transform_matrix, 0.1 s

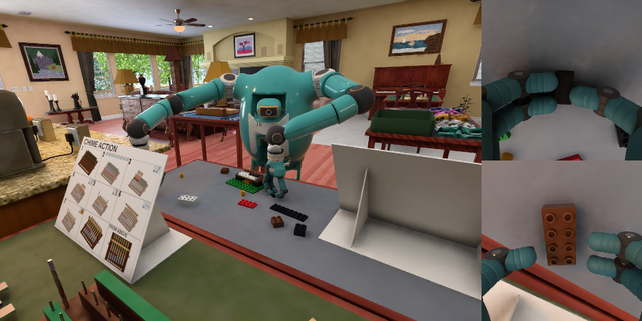R 586 -354 35, 0 0 -100, -44 90 0, 42, tips 0 -30 130, 12 29 130, -12 29 130. L 434 114 2, -2 -1 -100, 66 75 -2, 10, tips 0 15 129, 12 -11 130, -12 -11 131. Base. Camera 1238 314 436, -87 -36 -33, -37 93 -4
right matrix: -0.900 -0.436 -0.001 0.586 -0.436 0.900 0.003 -0.354 0.000 0.003 -1.000 0.035; gripper: 0.042; thumb: 0.000 -0.030 0.130; index: 0.012 0.029 0.130; middle: -0.012 0.029 0.130
left matrix: -0.753 0.657 -0.016 0.434 0.658 0.753 -0.012 0.114 0.005 -0.019 -1.000 0.002; gripper: 0.010; thumb: 0.000 0.015 0.129; index: 0.012 -0.011 0.130; middle: -0.012 -0.011 0.131
base: 0.000 0.000 0.000

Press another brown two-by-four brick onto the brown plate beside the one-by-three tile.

right matrix: -0.900 -0.436 -0.002 0.586 -0.436 0.900 0.002 -0.354 0.000 0.003 -1.000 0.035
left matrix: -0.736 0.677 -0.016 0.434 0.677 0.736 -0.011 0.114 0.005 -0.019 -1.000 0.008; gripper: 0.000; thumb: 0.000 0.006 0.124; index: 0.012 -0.006 0.127; middle: -0.012 -0.004 0.127
